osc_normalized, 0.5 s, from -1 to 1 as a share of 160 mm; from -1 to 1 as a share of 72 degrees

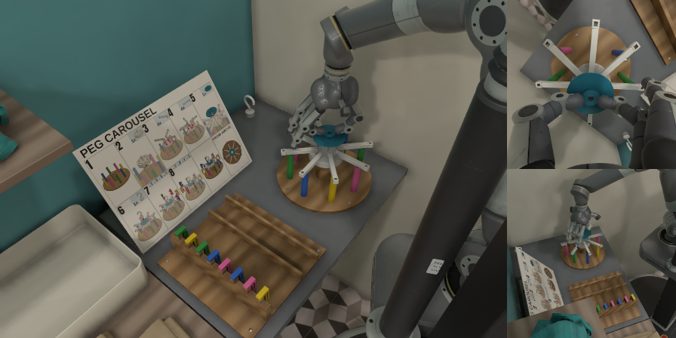R 432 320 162, 1 1 -100, -31 95 1, 21, tips 0 -25 158, 30 95 176, 0 20 161, -30 95 176. Base. Camera -388 292 847, 68 20 -71, 24 -97 -4

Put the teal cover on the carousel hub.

[-0.002, 0.002, -0.034, 0.001, 0.000, 0.005, 0.91, 0.000, 0.000, 0.000, 0.000, 0.000, 0.000, 0.000, 0.000, 0.000, 0.000, 0.000, 0.000, 0.000, 0.000, 0.000]
